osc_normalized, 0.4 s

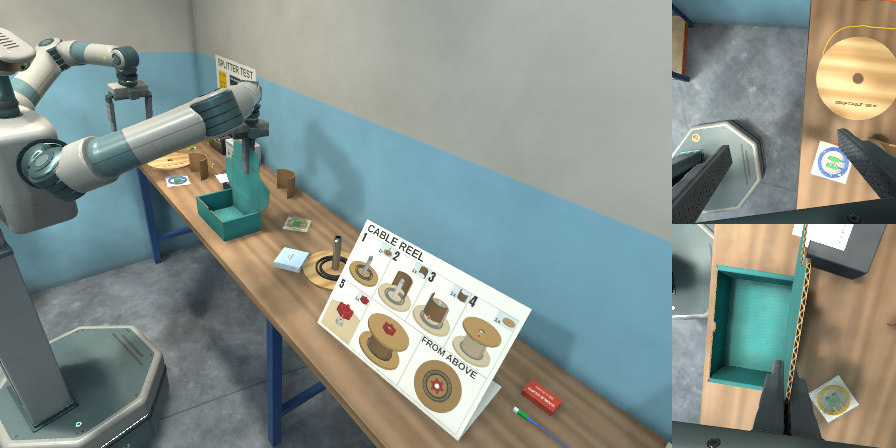R 598 -312 199, -5 1 -100, 98 -21 -5, 3. L 482 238 237, 0 17 -98, 100 0 0, 128. Base. Camera -222 -1321 755, 69 51 -51, 63 -77 8

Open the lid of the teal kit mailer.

[-0.001, -0.004, 0.003, -0.002, 0.005, -0.002, 0.34, 0.000, 0.000, 0.000, 0.000, 0.000, 0.000, -1.00, 0.000, 0.000, 0.000]
